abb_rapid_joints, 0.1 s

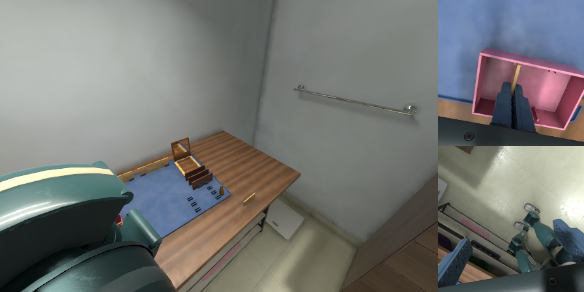R joints -19 130 35 113 -52 85 90, 370 -278 420, -1 -1 -100, -76 -65 1, 110. L joints 95 133 -130 107 -106 57 146, 79 568 45, 0 0 -100, -24 -97 0, 3. Torso joints 458. Base. Head 40 34. Camera 97 57 625, 63 53 -56, 64 -77 0
T_ROB_R: MoveAbsJ [-18.9,130.0,35.4,113.4,-51.5,84.9,90.2], vmax, fine, tool0;
T_ROB_R: g_MoveTo 110.0;
T_ROB_L: MoveAbsJ [95.2,132.9,-130.2,107.1,-106.1,56.8,146.4], vmax, fine, tool0;
T_ROB_L: g_MoveTo 2.9;
Set_torso [457.9];
Set_base [0.0,0.0,0.0];
Set_head [40.0,34.0];

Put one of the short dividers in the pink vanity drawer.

T_ROB_R: MoveAbsJ [-18.6,130.1,35.6,112.9,-51.1,85.5,90.0], vmax, fine, tool0;
T_ROB_L: MoveAbsJ [95.4,133.0,-130.3,107.0,-106.2,56.8,146.3], vmax, fine, tool0;
T_ROB_L: g_MoveTo 0.2;
Set_torso [453.8];
Set_base [-0.2,0.0,0.0];
